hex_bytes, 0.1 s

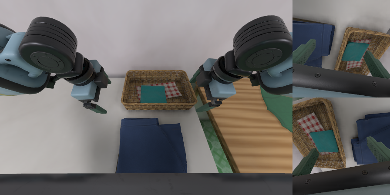R 185 283 254, -11 96 28, 1 28 -96, 110. L -150 284 248, 9 96 28, -1 -28 96, 110. Base. Head 0 50. Camera 544, 0 77 64, 100 0 0

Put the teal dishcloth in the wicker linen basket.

82C86A7AA7F880680000085B78E7A980C803807000800800800800800
